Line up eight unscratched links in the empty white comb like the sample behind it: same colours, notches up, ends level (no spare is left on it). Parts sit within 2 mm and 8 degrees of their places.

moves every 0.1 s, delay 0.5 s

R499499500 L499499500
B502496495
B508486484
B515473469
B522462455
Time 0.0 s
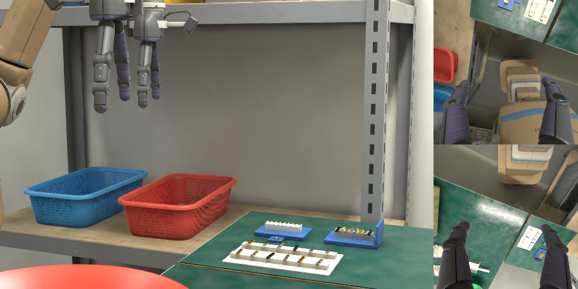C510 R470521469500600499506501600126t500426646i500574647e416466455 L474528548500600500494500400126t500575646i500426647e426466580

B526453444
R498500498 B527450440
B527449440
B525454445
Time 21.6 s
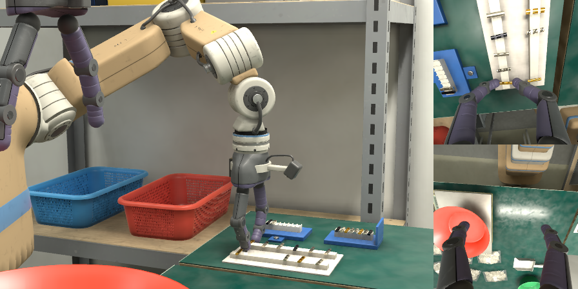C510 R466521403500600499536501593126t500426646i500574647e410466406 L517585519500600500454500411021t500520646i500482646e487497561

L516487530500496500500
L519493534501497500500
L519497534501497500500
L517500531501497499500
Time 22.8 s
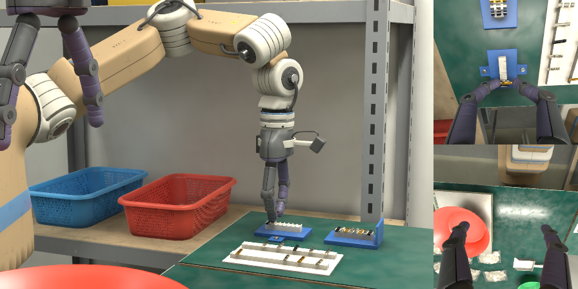C510 R466521403500600499536501593126t500426646i500574647e410466406 L529579541500600500461500408020t500520646i500483646e483498568

L499506500
L499507500
L498504500
L498502499
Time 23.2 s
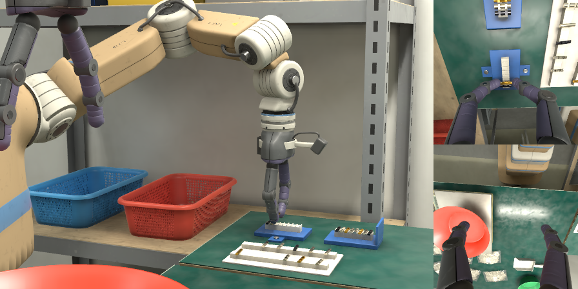C510 R466521403500600499536501593126t500426646i500574647e410466406 L530580541500600500462500408020t500520646i500483646e484498568

Lt500496499i500504499
Lt500499500i500501500
L499498500t500501500i500499500
Lt500503500i500497500
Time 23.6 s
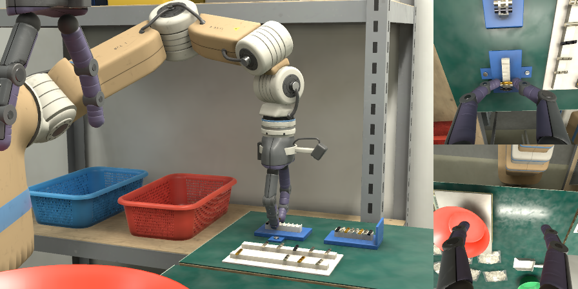C510 R466521403500600499536501593126t500426646i500574647e410466406 L530583542500600500462501408020t500520646i500483646e484500568

Lt500504500i500497500
hold
Lt500501500i500497500
hold
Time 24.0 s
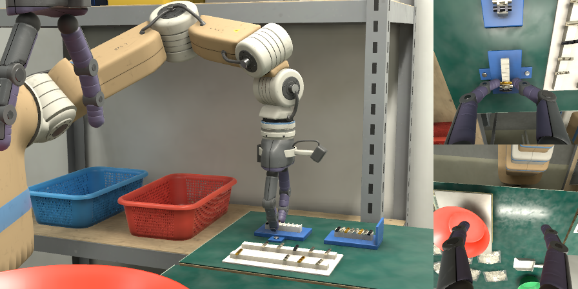C510 R466521403500600499536501593126t500426646i500574647e410466406 L530583541500600500462500408022t500520646i500482647e484500568

hold
hold
L498492500t500501500i500498500
L498485497
L498484485500501500500
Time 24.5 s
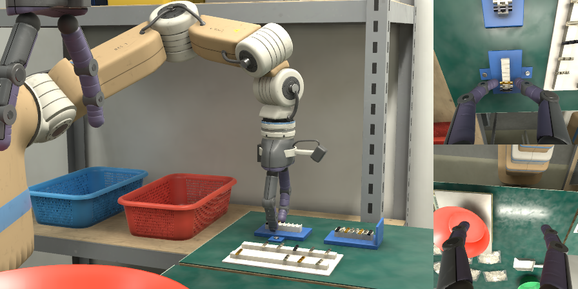C510 R466521403500600499536501593126t500426646i500574647e410466406 L530583542500600500462500408029t500524646i500478647e484500568

L497486471t500501500
L497492462500501500500
L496497457500502500500e509494471
L496501458
L496503463499501500500
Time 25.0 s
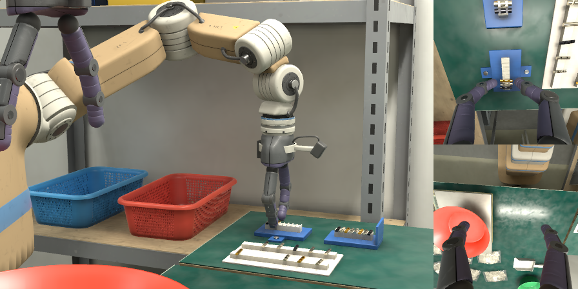C510 R466521403500600499536501593126t500426646i500574647e410466406 L530580540500600500462500408031t500524646i500476647e484497566

L497505473
L498506483
L499503492
hold
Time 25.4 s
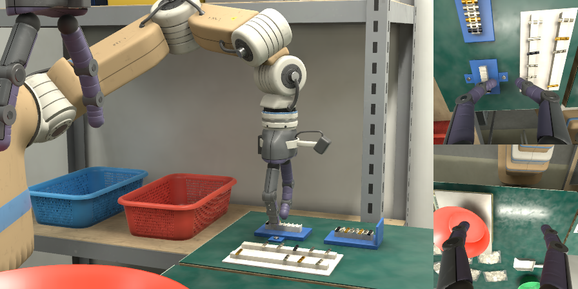C510 R466521403500600499536501593126t500426646i500574647e410466406 L529577526500600501460501408033t500525646i500476647e487495558

hold
L498498500500501500500
hold
hold
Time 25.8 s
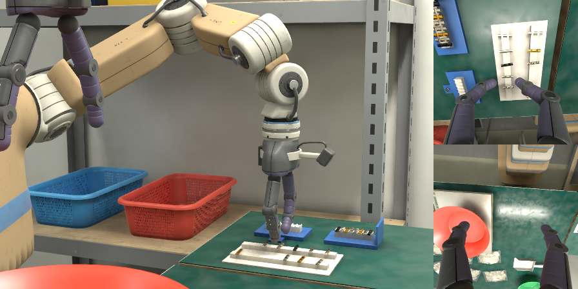C510 R466521403500600499536501593126t500426646i500574647e410466406 L529580514500600500459500409033t500525646i500476647e490496551

L499504500
L499509499
L499509499
L499507500t500494500i500505500
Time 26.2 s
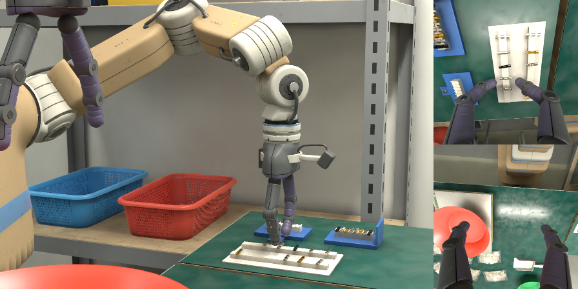C510 R466521403500600499536501593126t500426646i500574647e410466406 L529580514500600500458500409033t500525646i500476647e490496550

L499504500
Lt500494500i500505500
Lt500498500
L498499500t500496498i500506498
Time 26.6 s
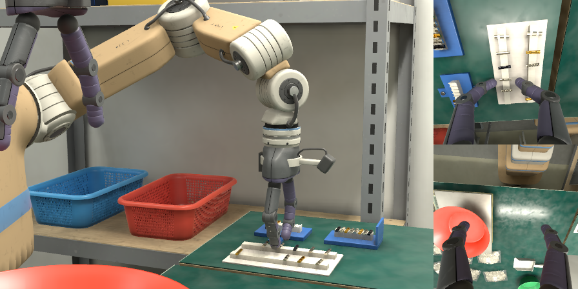C510 R466521403500600499536501593126t500426646i500574647e410466406 L529582514500600500458500409033t500525646i500476647e490497550

Lt500495498i500507497
Li500507498
hold
hold
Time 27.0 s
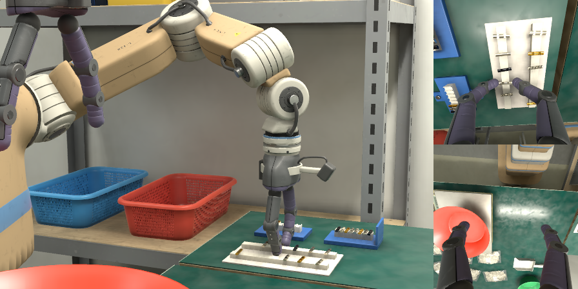C510 R466521403500600499536501593126t500426646i500574647e410466406 L529585514500600500458500409022t500519646i500480647e491499550

L499492499
L499485502
L500481512500499500500
L502482525
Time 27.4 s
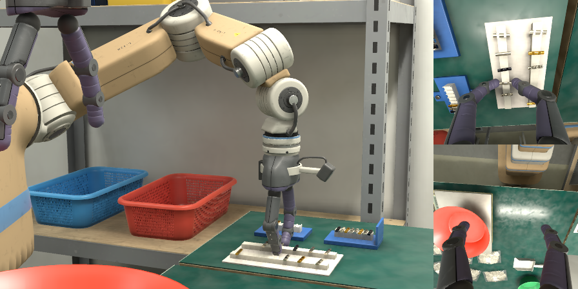C510 R466521403500600499536501593126t500426646i500574647e410466406 L529585514500600500458500409020t500518646i500482646e491499551

L503487536500499500500
L503492542500498500500
L503498540
L503501536501499500500
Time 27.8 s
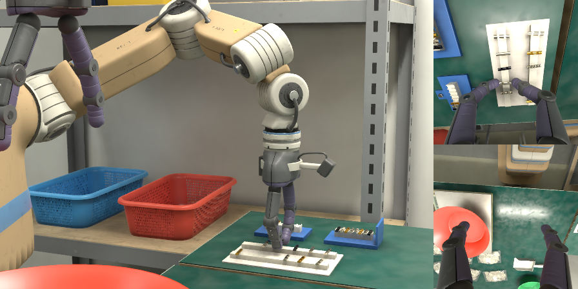C510 R466521403500600499536501593126t500426646i500574647e410466406 L529582514500600500458500409020t500518646i500482646e490497551

L502503526501499500500
L501505516
L500503507
L499500502
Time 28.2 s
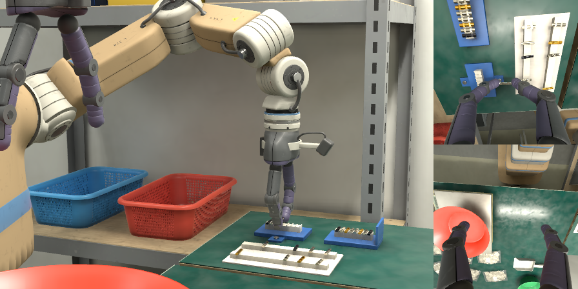C510 R466521403500600499536501593126t500426646i500574647e410466406 L530577528500600499460499408020t500518646i500482646e486496560

hold
hold
hold
L498503499
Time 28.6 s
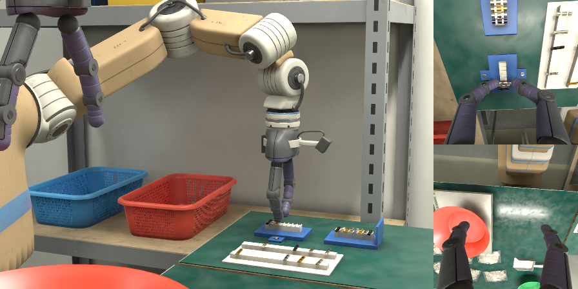C510 R466521403500600499536501593126t500426646i500574647e410466406 L532580540500600499461499408020t500518646i500482646e485498566

L498507499
L499506499
L499504499
hold
L499500500t500497499i500505498
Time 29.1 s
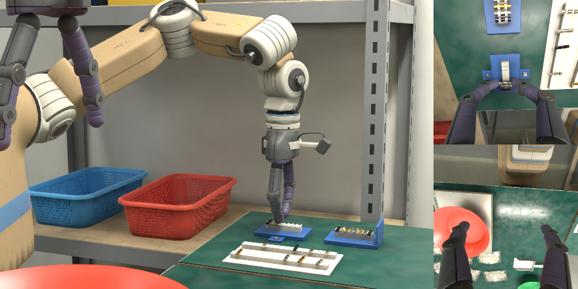C510 R466521403500600499536501593126t500426646i500574647e410466406 L532580541500600500461500408020t500518646i500482646e485499566

Lt500499500i500502500
Lt500501500i500499500
Lt500503500i500497500
Lt500503500i500497500
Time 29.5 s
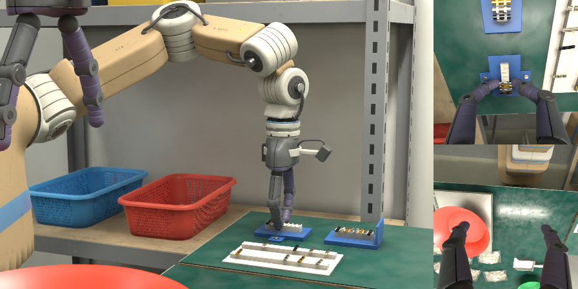C510 R466521403500600499536501593126t500426646i500574647e410466406 L532583540500600500461500408020t500518646i500482646e485500566

hold
hold
Lt500501500i500499500
Lt500501500
hold
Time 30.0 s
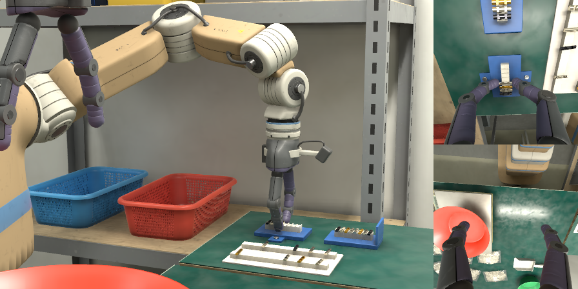C510 R466521403500600499536501593126t500426646i500574647e410466406 L532583541500600500461500408024t500520646i500480647e485500566

hold
L498494500t500502500i500498500
L498489498e499493495
L500487491t500502500i500498500
L502486482
L504489473500501500500
L506493465500502500500
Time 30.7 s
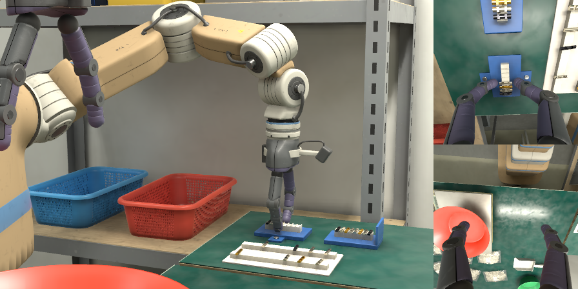C510 R466521403500600499536501593126t500426646i500574647e410466406 L532583541500600500461500408028t500523646i500478647e485500566

L507496460500502500500
L507497457500503500500
L507498456
L507500457500502499500
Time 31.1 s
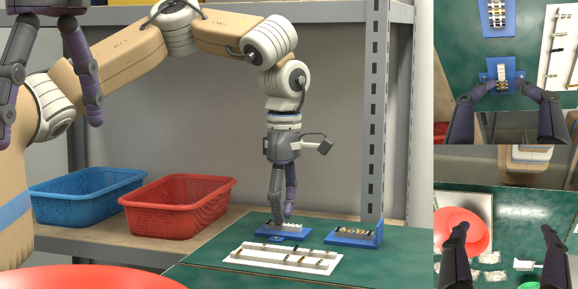C510 R466521403500600499536501593126t500426646i500574647e410466406 L533578536500600500461500408032t500525646i500476647e486496560

L506501458499503499500
L506502462
L505502467500502500500
L504503472
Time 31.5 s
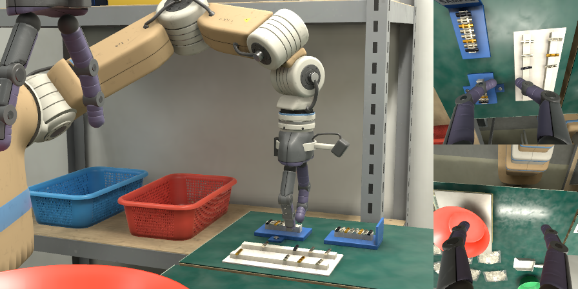C510 R466521403500600499536501593126t500426646i500574647e410466406 L536577521500600500458500409033t500525646i500476647e490496549

L502504480
L501503489499501499500
L500501496
hold
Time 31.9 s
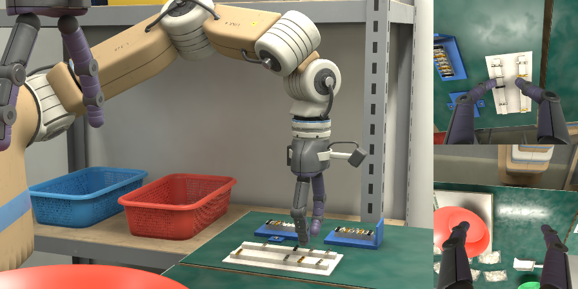C510 R466521403500600499536501593126t500426646i500574647e410466406 L540578502500600500455500411033t500525646i500476647e493499529

hold
hold
hold
hold
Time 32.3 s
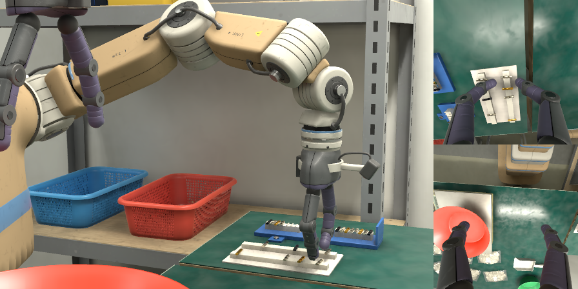C510 R466521403500600499536501593126t500426646i500574647e410466406 L542580494500600500454500411033t500525646i500476647e494501523

hold
L498499501
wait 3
L498504500
L498509500500501500500
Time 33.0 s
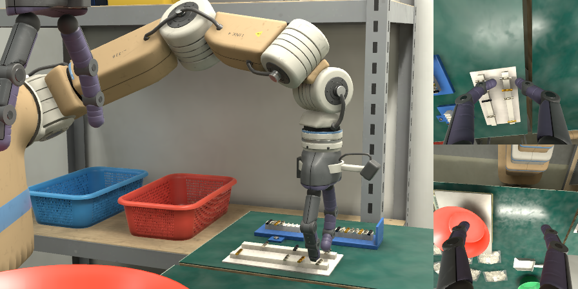C510 R466521403500600499536501593126t500426646i500574647e410466406 L542580494500600500453500411033t500525646i500476647e494501523

L498509500
L498507500500501500500t500495500i500505500
L498504500
Lt500495500i500505500
Lt500495500i500505500
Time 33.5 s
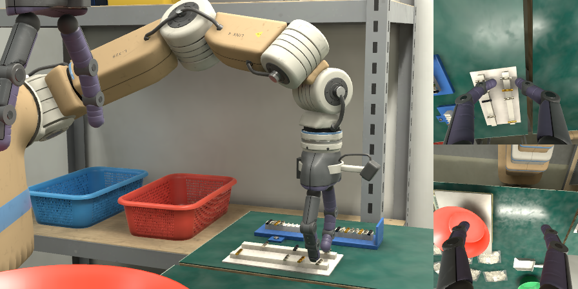C510 R466521403500600499536501593126t500426646i500574647e410466406 L542582494500600500453500412033t500525646i500476647e494502524

Lt500497499i500505498
Lt500496499i500507498
hold
L499499500t500495498i500507498
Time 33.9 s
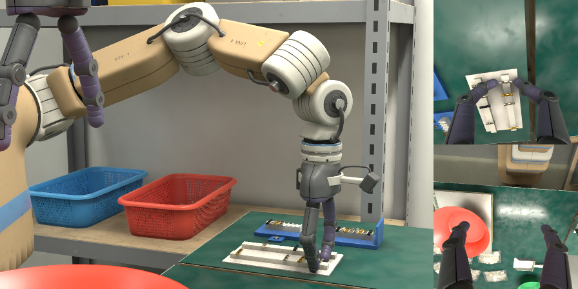C510 R466521403500600499536501593126t500426646i500574647e410466406 L542585494500600500452500412026t500521646i500479647e495503524

hold
L498499500
Lt500496499
L498498500
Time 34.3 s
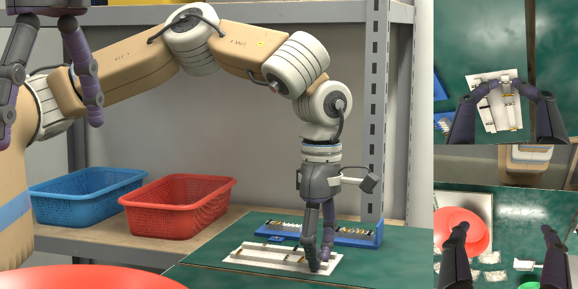C510 R466521403500600499536501593126t500426646i500574647e410466406 L542585494500600500452500412020t500519646i500482646e495503524

L498494500
L498490501
L497486507
L496484515500499500500
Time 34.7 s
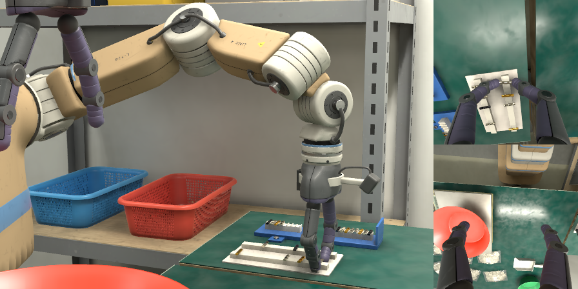C510 R466521403500600499536501593126t500426646i500574647e410466406 L542585494500600500452500412020t500518646i500482646e495503524

L494486525500498500500
L492489534500497500500
L492493539501497500500
L491495542501498500500
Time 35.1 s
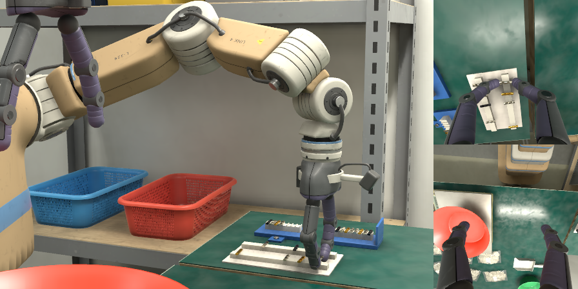C510 R466521403500600499536501593126t500426646i500574647e410466406 L542583494500600500452500412020t500519646i500482646e494502524

L491497543500498500500
L491498543500497500500
L491499540501497501500
L492500537501498501500
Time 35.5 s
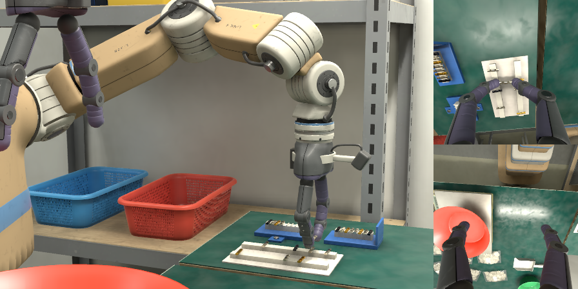C510 R466521403500600500536501593126t500426646i500574647e410466406 L539578507500600500455500411020t500519646i500482646e492497538

L493501532500498500500
L494502526500498500500
L495503518
L497503511501499500500
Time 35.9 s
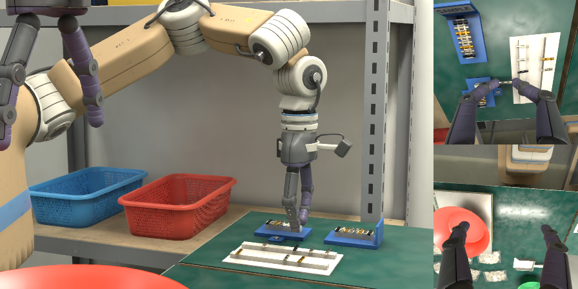C510 R466521403500600500536501593126t500426646i500574647e410466406 L536577523501600499458500409020t500519646i500482646e490496551

L498501505
hold
hold
hold
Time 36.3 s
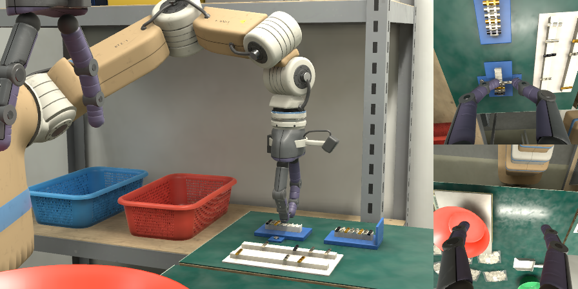C510 R466521403500600499536501593126t500426646i500574647e410466406 L533579538500600499461499408020t500519646i500482646e486498564

hold
hold
hold
L499498499
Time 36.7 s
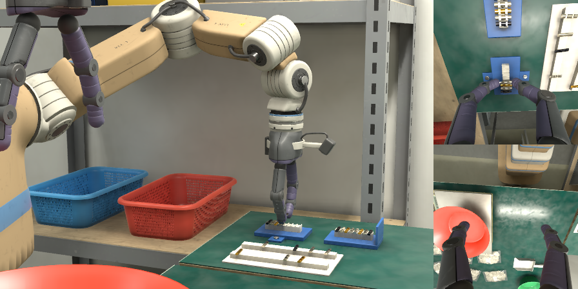C510 R466521403500600499536501593126t500426646i500574647e410466406 L533580540500600500462500408020t500519646i500482646e485498564

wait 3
L499503499
L499507499
L499507499
L498504499
L498501500
Lt500496499i500504499
L499499500t500499500i500501500
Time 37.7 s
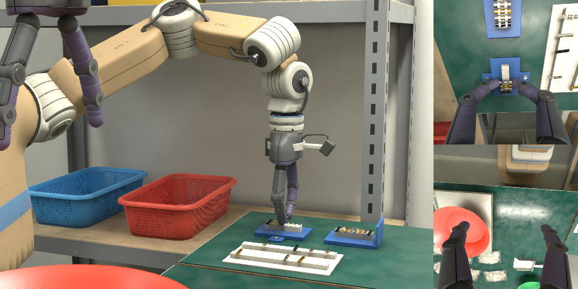C510 R466521403500600499536501593126t500426646i500574647e410466406 L533581540500600500462500408020t500519646i500482646e486499564

Lt500501500i500499500
Lt500503500i500497500
Lt500503500
hold
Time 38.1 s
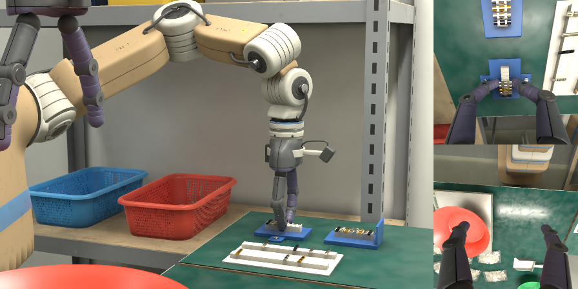C510 R466521403500600499536501593126t500426646i500574647e410466406 L533583540500600500462500408020t500518646i500482646e486500565

Lt500502500
Li500499500
hold
Li500499500
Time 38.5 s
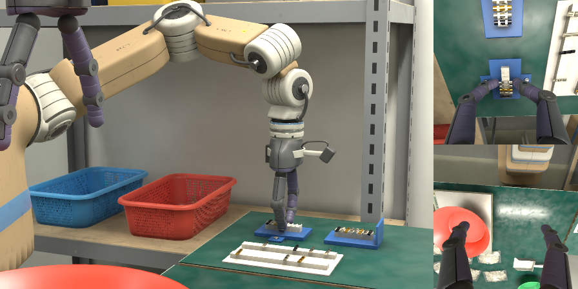C510 R466521403500600499536501593126t500426646i500574647e410466406 L533583540500600500462500408024t500521646i500480647e486500565

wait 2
L498493499t500502500i500498500
L498488498
L499485489i500498500
L499486478
L499490467500501500500
L500495460
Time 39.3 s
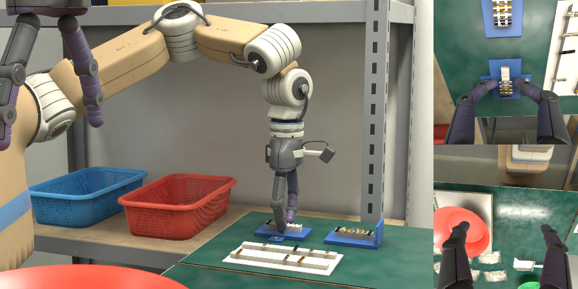C510 R466521403500600499536501593126t500426646i500574647e410466406 L533582540500600500462500408029t500523646i500477647e486499565

L500497456500501500500
L500499453500501500500e508498463
L500500454
L500501457499501500500
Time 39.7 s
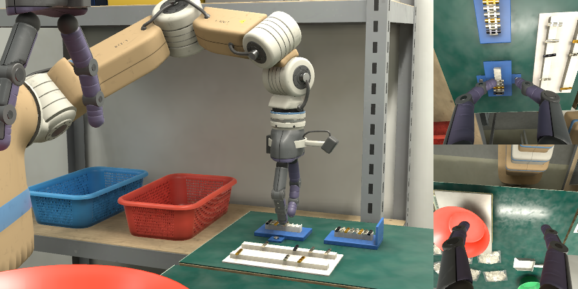C510 R466521403500600499536501593126t500426646i500574647e410466406 L533577531500600500461500408033t500525646i500476647e487496559

L500503462499502499500
L499504467
L499504477
L499504486
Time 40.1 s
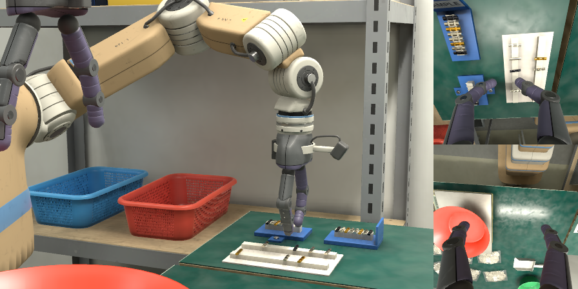C510 R466521403500600499536501593126t500426646i500574647e410466406 L534577512500600501460501408033t500525646i500476647e491496544

hold
L498500499500500500500
L498499500
hold
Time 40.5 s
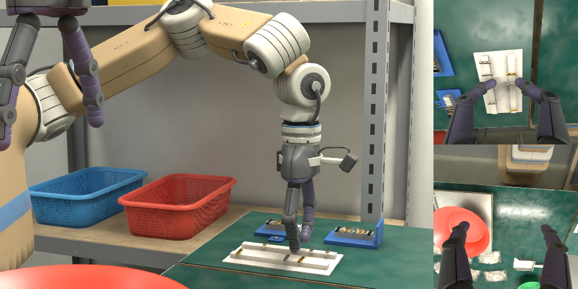C510 R466521403500600499536501593126t500426646i500574647e410466406 L535579499500600500458500409033t500525646i500476647e492497535

hold
L499503500
L499508500
L499509500
L499506500t500495500i500505500
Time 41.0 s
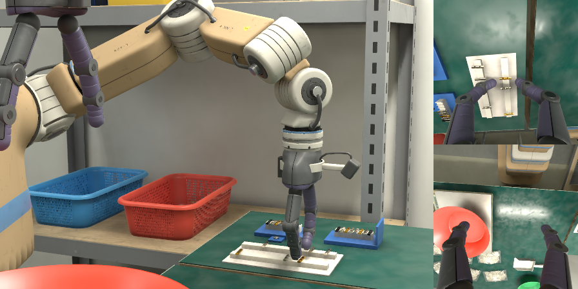C510 R466521403500600499536501593126t500426646i500574647e410466406 L535580497500600500458500409033t500525646i500476647e493498532

L499504500
Lt500495500i500505500
Lt500495500i500505500
L498499500t500497499i500504499
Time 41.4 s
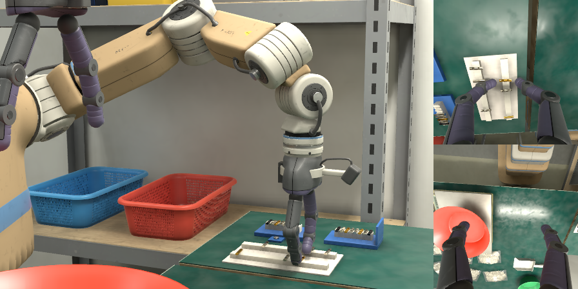C510 R466521403500600499536501593126t500426646i500574647e410466406 L535584497500600500459500409033t500525646i500476647e494500532

Lt500495499i500507498
Lt500496498
Lt500495499i500507498
Li500507498
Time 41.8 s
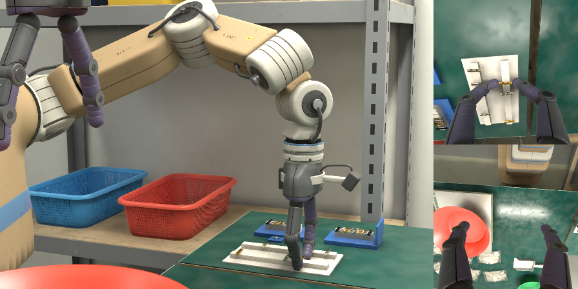C510 R466521403500600499536501593126t500426646i500574647e410466406 L535585497500600500458500409022t500519646i500480647e494501532

hold
hold
L499494500
L499488501
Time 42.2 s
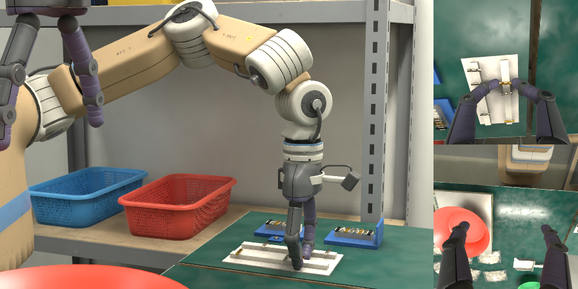C510 R466521403500600499536501593126t500426646i500574647e410466406 L535585497500600500458500409020t500518646i500481646e494501532

L498484509
L498483519
L499486531
L499490538500499500500
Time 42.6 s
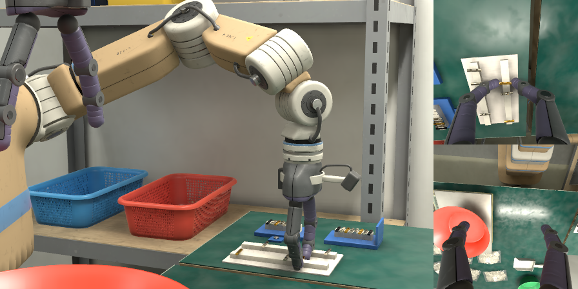C510 R466521403500600499536501593126t500426646i500574647e410466406 L535584497500600500458500409020t500518646i500481646e494500532

L500494544
L500496546501499500500
L499498544501499500500
L499499541500499500500
